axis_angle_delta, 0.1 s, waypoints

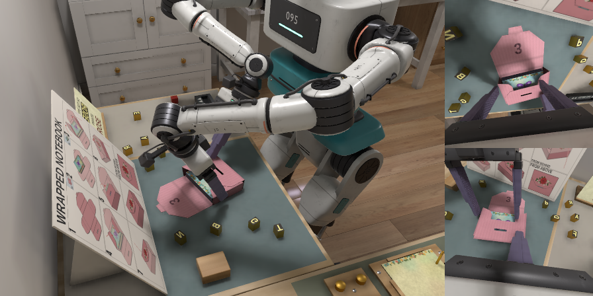R 406 49 48, 57 7 -82, 12 -99 0, 0. L 461 131 45, -40 -17 -90, 12 -98 13, 112. Base. Camera 787 789 721, -38 -69 -62, -88 48 0

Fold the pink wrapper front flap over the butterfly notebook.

right position: 0.1 0.0 -0.3; rotation: -0.36 0.93 -0.04 1.1
left position: -0.5 0.0 0.0; rotation: 0.93 0.37 0.04 1.0
base: 0.1 0.0 0.0
